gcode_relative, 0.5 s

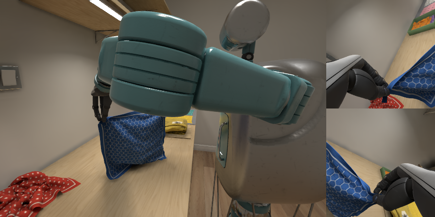R 390 -87 1064, 12 -10 -99, 83 -54 15, 0, tips 16 42 123, 21 56 124, 4 58 124. L 564 135 1064, 13 -10 -99, -81 56 -16, 0, tips 15 -38 125, 20 -50 125, 4 -48 125. Base. Camera 247 626 1220, 20 -96 -22, -98 -20 1

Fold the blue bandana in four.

T1 G91 G1 X-36.4 Y33.8 Z43.4 A1.8 B2.2 C2.1 S0.0
T2 G91 G1 X-34.4 Y34.5 Z44.0 A1.8 B2.7 C-0.5 S0.0
